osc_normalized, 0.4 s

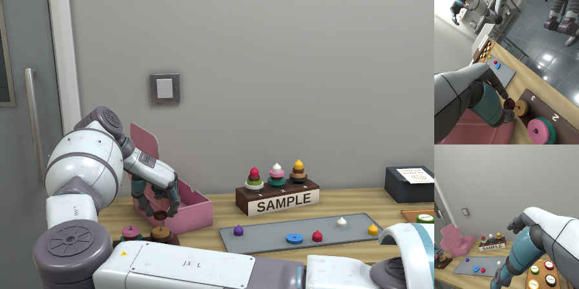R 634 -31 310, 7 78 -62, 94 15 29, 119, tips 21 -14 152, 30 130 154, 6 130 155. L 652 652 108, 31 -1 -95, 1 100 0, 16, tips 21 -33 153, 23 -85 155, 9 -54 86. Base. Camera -534 402 660, 95 9 -31, 8 -100 -2

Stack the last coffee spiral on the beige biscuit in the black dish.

[0.000, 0.000, 0.000, 0.000, 0.000, 0.000, -1.00, 0.000, 0.000, 0.000, 0.000, 0.000, 0.000, 0.000, 0.000, 0.000, -0.001, 0.004, -0.131, 0.000, 0.000, 0.000, 0.98, 0.000, 0.000, 0.000, 0.000, 0.000, 0.000, 0.000, 0.000, 0.000, 0.000, 0.000, 0.000]
